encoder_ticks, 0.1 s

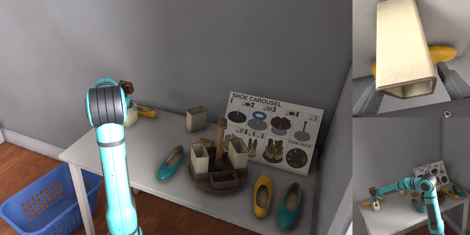R joints -24 3 114 -45 37 69, 739 204 99, 65 -17 -74, 25 97 0, 78. Camera -599 -334 925, 83 17 -53, 20 -98 0
1771,2077,3346,1540,2466,2831,78

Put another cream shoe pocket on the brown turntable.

1771,2077,3346,1540,2467,2831,42
